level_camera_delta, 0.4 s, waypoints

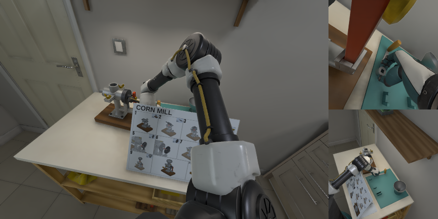R -35 517 563, 0 100 0, 30 0 95, 21, tips 15 27 124, 24 64 125, 4 62 125, -9 40 62, -21 39 56. Base. Head -52 34. Camera 549, 5 62 78, 100 -8 0

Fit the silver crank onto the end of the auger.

R501497499500500500485t505537483i497480492m501481490r499500496l500500497
